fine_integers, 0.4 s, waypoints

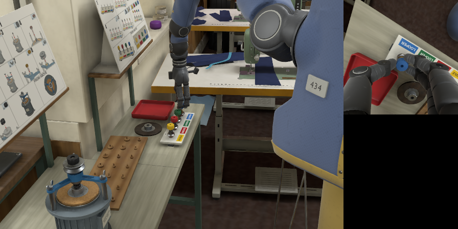R -114 -902 80, -1 0 -100, 43 90 0, 17, tips 0 -20 176, 15 16 178, -15 22 178. Base. Camera 1063 538 936, -55 -71 -44, -78 63 -4
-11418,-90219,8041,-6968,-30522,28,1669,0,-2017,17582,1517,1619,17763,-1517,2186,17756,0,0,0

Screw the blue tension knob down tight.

-11258,-90375,8083,-18727,-25148,85,199,0,29,16688,1517,-83,17065,-1517,425,17129,-3,-5,1
